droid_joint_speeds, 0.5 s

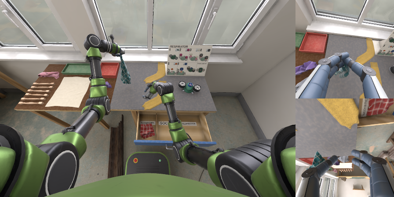R joints -17 9 109 10 -64 -147, 576 19 932, 10 56 -82, -99 8 -7, 34, tips 0 -26 145, 12 25 147, -12 25 147. L joints 8 44 83 52 -91 83, 806 206 1120, 66 -11 -74, -7 -99 9, 0, tips 0 3 144, 12 2 146, -12 -3 147. Torso joints 609. Base. Head 0 57. Camera 105 1 1601, 54 0 -84, 0 -100 0

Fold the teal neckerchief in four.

[0.00, 0.00, 0.00, 0.00, 0.00, 0.00, 0.73, 0.000, 0.000, 0.000, 0.000, 0.000, 0.000, 0.000, 0.000, 0.000, 0.00, 0.00, 0.00, 0.00, -0.01, -0.02, 1.00, 0.000, 0.000, 0.000, 0.000, 0.000, 0.000, 0.000, 0.000, 0.000, 0.000, 0.000, 0.000, 0.000, 0.00, 0.00]
